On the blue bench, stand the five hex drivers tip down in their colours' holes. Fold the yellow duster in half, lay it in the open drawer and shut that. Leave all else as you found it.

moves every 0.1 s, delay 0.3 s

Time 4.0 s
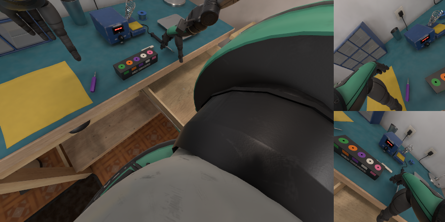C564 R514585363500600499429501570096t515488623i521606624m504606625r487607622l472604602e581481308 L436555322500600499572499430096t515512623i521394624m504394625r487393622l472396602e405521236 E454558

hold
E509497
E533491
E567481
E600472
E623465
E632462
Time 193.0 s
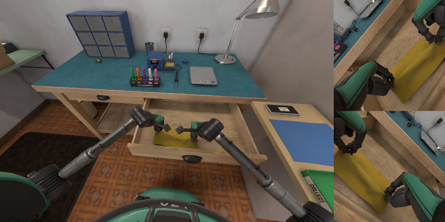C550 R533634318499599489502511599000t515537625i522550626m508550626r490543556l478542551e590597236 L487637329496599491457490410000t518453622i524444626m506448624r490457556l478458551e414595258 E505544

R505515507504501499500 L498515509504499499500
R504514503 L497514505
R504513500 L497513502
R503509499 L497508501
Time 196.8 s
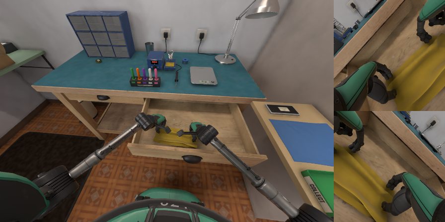C550 R535645327500600498504502600041t515519624i524574625m506575625r490541566l478539559e588598236 L489648339499600499459498409034t515478624i523429625m506428625r490460566l478460558e418596258 E505544

R500500503 L501499503
R500500502
R500499501 L501499500l501500500
R500494500 L500494499
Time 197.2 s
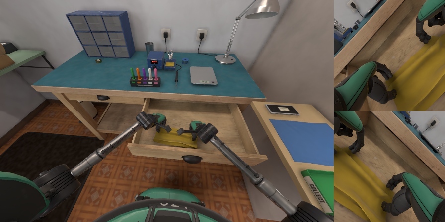C550 R535645329500600498504502600041t515519624i524574625m506575625r490541566l478539559e587598237 L490647340499600499459498409034t515478624i523429625m506428625r490460566l478461559e419596259 E505544

R500487500 L500488499
R500480500 L499481500
R500476500 L500476500
R500475500 L500474500e495495507
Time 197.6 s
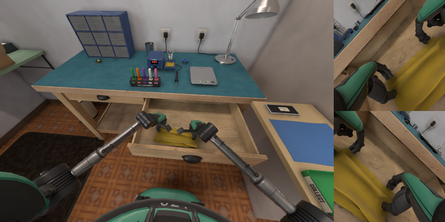C550 R535642329500600499504501600041t515519624i524574625m506575625r490541566l478539560e588598238 L490644340499600499459499409034t515478624i523429625m506428625r490460566l479461559e419596259 E505544

R500477500 L500476500e496495507
R500486500 L500486500e498497504
L500495499
R500499500
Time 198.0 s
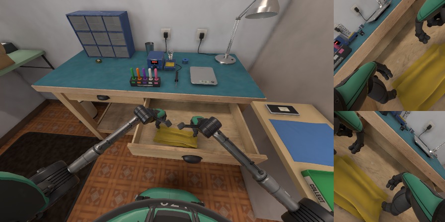C550 R535632329500600499504501600041t515519624i524574625m506575625r490541566l478539560e589597239 L490634340499600499459499409034t515478624i523429625m506428625r490460566l479461559e417594262 E505544

hold
hold
hold
R500511497t500502500 L500511499
R500522495501499500500t500507499i500497499m500497499r500500499l501500499 L500522498
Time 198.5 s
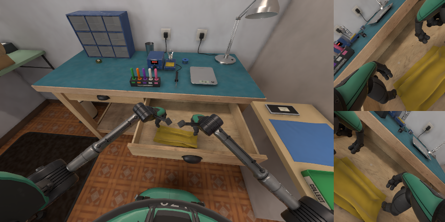C550 R535632329500600499504501600041t515519624i524574625m506575625r490541566l478539560e589596240 L490634340499600499459498409034t515478624i523429625m506428625r490460566l479461559e417594262 E505544

R500526494t500502500i500498500m500498500r500499500l501500500e504500490 L500526496500501500500
R500524494502499500500t500504500i500498500m500498500 L499524496500501500500
R500520496t501509498i499495499m500495499r500500498l500500498 L499520498
R499515497t500501500i499500500m500499500r500501500l500500501 L500515498
